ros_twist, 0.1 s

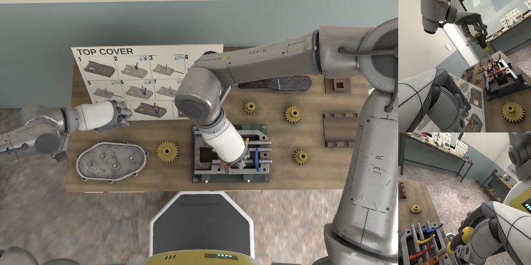R 374 -79 274, 1 -2 -100, -81 -59 0, 25, tips 15 30 134, 27 70 135, 7 71 135, -11 47 60. L 459 210 195, 7 -33 -94, -30 89 -34, 0, tips 22 -48 87, 19 -51 134, 6 -47 80, -11 -43 72. Base. Camera 273 -6 1051, 18 1 -98, -1 -100 -1

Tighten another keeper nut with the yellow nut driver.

right_twist: {linear: {x: 0.009, y: -0.001, z: -0.001}, angular: {x: 0.03, y: 0.00, z: -0.61}}
right_gripper: {position: 0.010}
right_thumb: {thumb_x: 0.000, thumb_y: 0.000, thumb_z: 0.000}
right_index: {index_x: 0.000, index_y: 0.000, index_z: 0.000}
right_middle: {middle_x: 0.000, middle_y: 0.000, middle_z: 0.000}
right_ring: {ring_x: 0.000, ring_y: 0.000, ring_z: 0.000}
left_twist: {linear: {x: 0.000, y: 0.000, z: 0.000}, angular: {x: 0.00, y: 0.00, z: 0.00}}
left_gripper: {position: 0.000}
left_thumb: {thumb_x: 0.000, thumb_y: 0.000, thumb_z: 0.000}
left_index: {index_x: 0.000, index_y: 0.000, index_z: 0.000}
left_middle: {middle_x: 0.000, middle_y: 0.000, middle_z: 0.000}
left_ring: {ring_x: 0.000, ring_y: 0.000, ring_z: 0.000}
cmd_vel: {linear: {x: 0.000, y: 0.000}, angular: {z: 0.00}}
